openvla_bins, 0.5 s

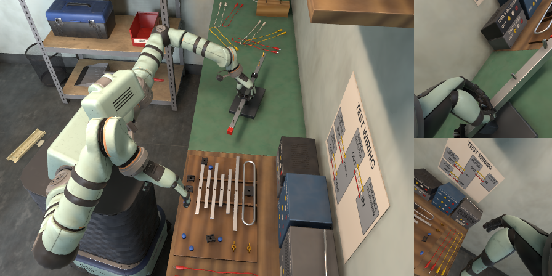R -92 127 788, 0 65 76, 95 23 -20, 81, tips 13 -10 103, 18 89 104, 3 90 105. L 165 -178 1521, 1 67 74, -93 -26 25, 22, tips 14 -21 105, 17 -55 105, 4 -56 105. Base. Camera 1134, -1 -65 -76

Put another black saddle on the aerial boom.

128 128 128 128 128 128 255 128 128 128 128 128 128 128 128 128 128 129 129 128 128 128 13 127 138 132 128 121 131 128 125 129 128 128 128
